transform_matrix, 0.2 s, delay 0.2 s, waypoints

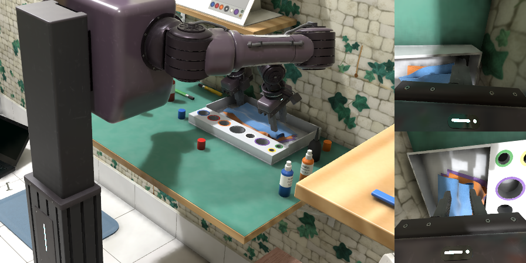R 588 -116 69, 34 0 -94, -94 1 -34, 35. L 685 120 24, 31 0 -95, 95 -1 31, 0. Base. Camera -694 -990 852, 64 61 -48, 71 -71 5
right matrix: -0.008 -0.939 0.344 0.588 -1.000 0.008 -0.001 -0.116 -0.002 -0.344 -0.939 0.069; gripper: 0.035
left matrix: 0.011 0.951 0.310 0.685 1.000 -0.011 -0.002 0.120 0.002 0.310 -0.951 0.024; gripper: 0.000
base: 0.000 0.000 0.000

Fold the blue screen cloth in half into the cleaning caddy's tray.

right matrix: -0.005 -0.939 0.345 0.589 -1.000 0.004 -0.004 -0.115 0.002 -0.345 -0.939 0.069
left matrix: 0.008 0.950 0.312 0.685 1.000 -0.008 -0.002 0.120 0.000 0.312 -0.950 0.029
